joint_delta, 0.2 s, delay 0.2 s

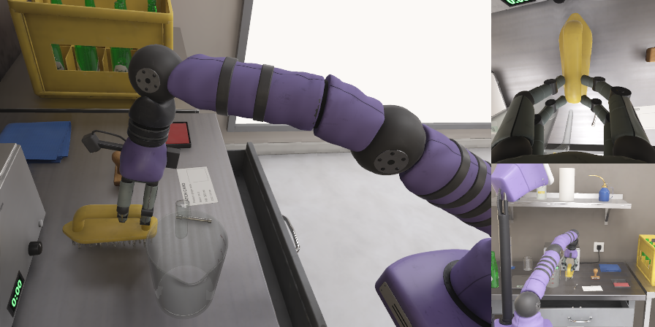R joints -71 61 -6 30 14 82 73, 269 677 995, -9 18 -98, 99 -9 -11, 21, tips 18 -18 146, 18 18 146, -18 19 146, -18 -18 146. Torso joints 513. Camera -138 638 1442, 73 -27 -63, -23 -96 14

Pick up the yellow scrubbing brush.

R553492506509502507444485t500512496i500481493m500482493r500518492
